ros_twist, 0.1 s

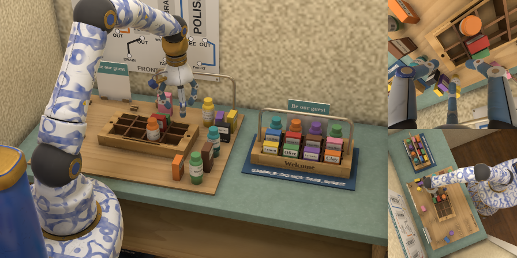R 537 -142 141, 0 -3 -100, 90 44 -2, 59, tips 0 -38 147, 32 19 147, -32 19 146. Base. Camera -830 -599 1091, 78 24 -58, 27 -96 -3

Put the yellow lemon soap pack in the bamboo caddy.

twist: {linear: {x: 0.128, y: -0.197, z: -0.019}, angular: {x: -0.09, y: 0.08, z: 1.40}}
gripper: {position: 0.059}
thumb: {thumb_x: 0.000, thumb_y: 0.000, thumb_z: 0.000}
index: {index_x: 0.000, index_y: 0.000, index_z: 0.000}
middle: {middle_x: 0.000, middle_y: 0.000, middle_z: 0.000}
cmd_vel: {linear: {x: 0.000, y: 0.000}, angular: {z: 0.00}}
